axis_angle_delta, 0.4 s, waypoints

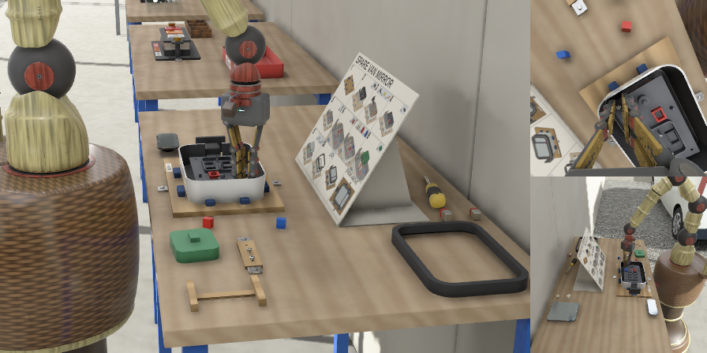R 400 -155 59, 0 0 -100, -63 78 0, 13. Base. Camera -467 -1617 658, 50 80 -33, 85 -53 1

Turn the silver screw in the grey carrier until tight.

position: 0.2 -0.3 0.0; rotation: 0.00 0.00 1.00 24.0; gripper: 0.7
base: 0.0 0.0 0.0
